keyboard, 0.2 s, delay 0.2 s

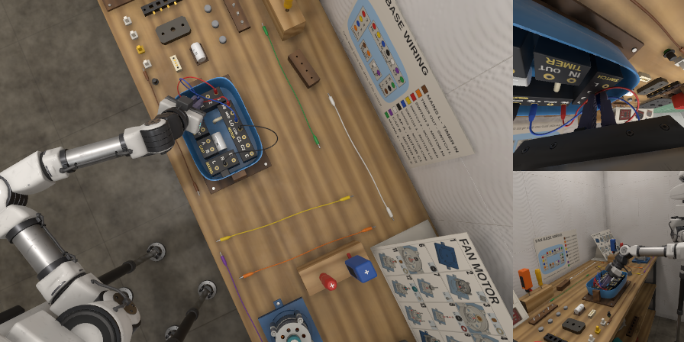R -164 1005 285, 27 77 58, -91 0 42, 9. Base. Camera 1943, 0 100 9, 100 0 0

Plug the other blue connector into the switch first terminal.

> a1 z15
